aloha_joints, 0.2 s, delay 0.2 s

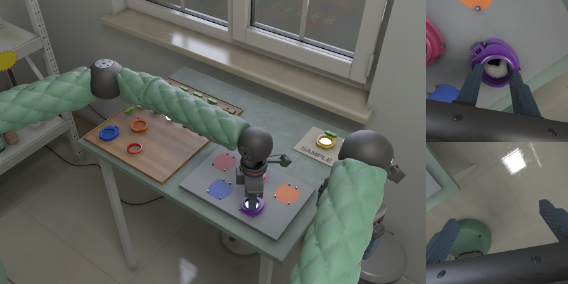R joints 109 65 -95 93 98 -102 28, 774 -525 269, 0 0 -100, 0 -100 0, 110. L joints 88 6 -90 79 87 -89 37, 801 -214 51, 0 0 -100, -59 -81 0, 37. Torso joints 526. Camera 274 -820 995, 41 62 -67, 82 -57 -2
[1.529, 0.097, -1.566, 1.375, 1.524, -1.558, 0.647, 0.34, 1.907, 1.141, -1.659, 1.626, 1.717, -1.774, 0.495, 1.00, 0.526]

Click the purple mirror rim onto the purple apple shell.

[1.519, 0.096, -1.574, 1.370, 1.516, -1.549, 0.645, 0.34, 1.906, 1.140, -1.660, 1.626, 1.717, -1.773, 0.494, 1.00, 0.527]
